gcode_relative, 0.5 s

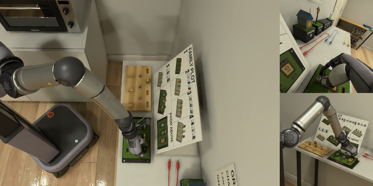R 244 -632 59, 37 -29 -88, -77 -62 -12, 12, tips 13 21 104, 13 55 105, 5 38 53, -9 35 48. Base. Camera 65 -764 1065, 32 30 -90, 68 -74 0

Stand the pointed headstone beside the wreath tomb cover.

G91 G1 X-0.5 Y-3.3 Z-7.0 A-1.7 B-0.5 C0.4 S0.0
